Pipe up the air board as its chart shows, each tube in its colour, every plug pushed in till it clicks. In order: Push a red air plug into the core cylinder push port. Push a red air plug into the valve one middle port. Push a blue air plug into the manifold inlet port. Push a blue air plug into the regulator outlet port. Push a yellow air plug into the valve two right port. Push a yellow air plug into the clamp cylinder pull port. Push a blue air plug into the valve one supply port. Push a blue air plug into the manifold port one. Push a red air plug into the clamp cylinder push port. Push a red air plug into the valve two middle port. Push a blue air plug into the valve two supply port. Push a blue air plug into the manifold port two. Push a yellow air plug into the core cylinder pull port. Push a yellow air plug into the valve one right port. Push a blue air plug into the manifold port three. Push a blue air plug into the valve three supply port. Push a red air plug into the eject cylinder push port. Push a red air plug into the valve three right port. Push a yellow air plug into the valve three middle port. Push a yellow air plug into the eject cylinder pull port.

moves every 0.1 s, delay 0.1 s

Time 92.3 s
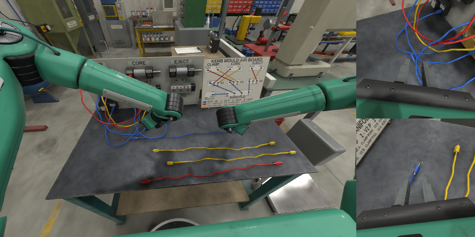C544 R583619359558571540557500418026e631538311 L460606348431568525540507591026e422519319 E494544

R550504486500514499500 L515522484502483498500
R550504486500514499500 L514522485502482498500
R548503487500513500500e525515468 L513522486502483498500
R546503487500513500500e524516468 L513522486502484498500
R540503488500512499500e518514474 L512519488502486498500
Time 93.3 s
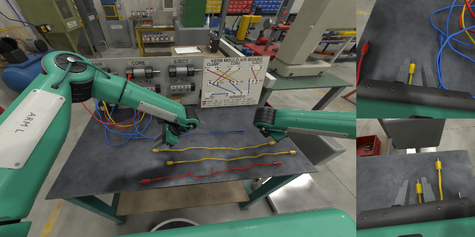C544 R622623349569571515522500402026e651549286 L472624337429571495492500600026e433536325 E494544

hold
hold
R498499499 L499499500
L499499501
hold
R499498499 L499500499
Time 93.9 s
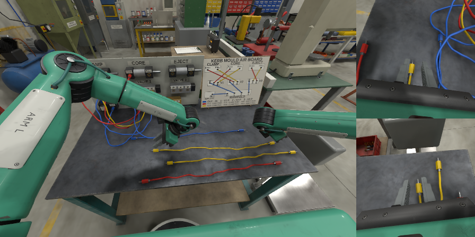C544 R622623349569571515522500402026e651548286 L472624337429571495493500600026e433535325 E494544

hold
R499501499 L499502498
R498512497500502500500 L499513498
R497523496500503500500 L499525497499501500500
R497525497 L500526497
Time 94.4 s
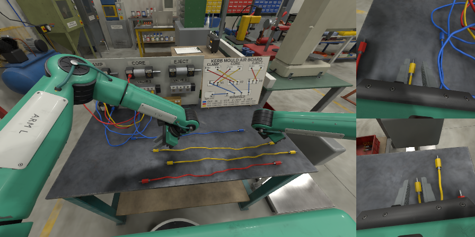C544 R622629348569571514520500402026e649550289 L472630337429570495493500600026e434540326 E494544

R498520498 L500521499
R499513498e498510504 L499513499
R500507498e500509501 L499508498
R500503499e500504501
Re499501502 L500501499
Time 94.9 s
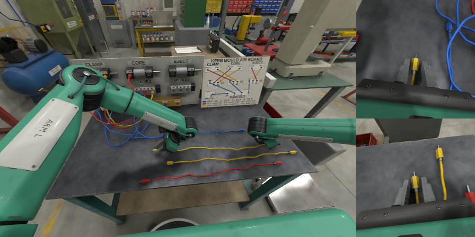C544 R621637348569571514520500402026e648554290 L472638336429570495494501600026e435545327 E494544

L499501499
hold
hold
R499499499501500500475 L499499499500500500474
hold
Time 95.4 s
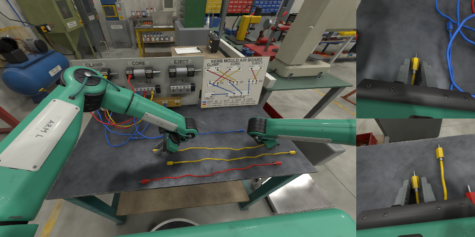C544 R621637348569571514520500402015e648554290 L472638336429570495494501600020e435545327 E494544

hold
hold
R499496499 L499498499
R499485499500499500500 L499491499
R498472500500497500500 L499482500500502500500
R492460504500493500500 L498474500500506500500
